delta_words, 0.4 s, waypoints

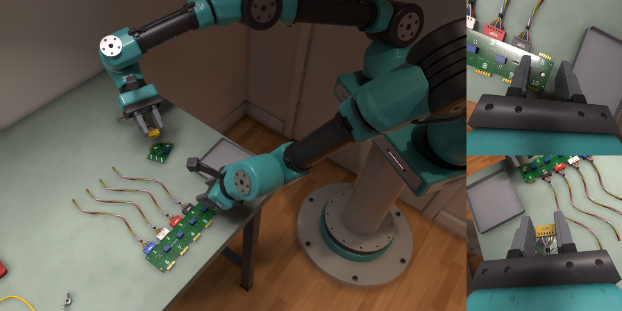R -206 676 639, 43 53 -73, -84 -5 -54, 29. L -59 743 487, -56 77 30, 42 -5 90, 38. Camera 799, 0 78 63, 100 0 0

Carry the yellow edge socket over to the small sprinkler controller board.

R left 64 up 8 away 74 cw 14 tipleft 3 close 29 L left 25 down 1 away 22 tipnear 3 ccw 15 tipright 8
